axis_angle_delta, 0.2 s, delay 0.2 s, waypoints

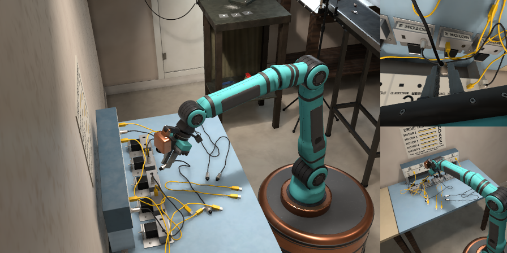R 809 122 172, 53 10 -84, -32 94 -9, 17. Base. Camera 1071 1379 1283, -22 -77 -59, -95 31 -4

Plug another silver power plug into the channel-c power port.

position: 9.1 -5.1 -0.6; rotation: 0.23 -0.26 -0.94 24.8; gripper: 0.0
base: 0.1 0.1 0.0
